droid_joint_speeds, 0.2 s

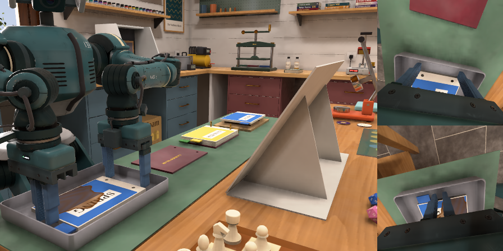R joints 94 66 -99 106 90 -84 -51, 438 -332 22, 0 0 -100, -100 0 0, 14. L joints 85 -12 -88 65 83 -91 -14, 440 -139 21, 1 1 -100, 100 -1 1, 90. Torso joints 258. Base. Camera 880 -622 291, -49 84 -23, 86 51 1

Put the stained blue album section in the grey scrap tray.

[0.05, 0.02, 0.04, 0.00, 0.04, -0.09, -0.02, 0.88, 0.05, 0.02, 0.05, 0.04, 0.03, -0.05, 0.01, 0.19, 0.000, 0.000, 0.000, 0.00]
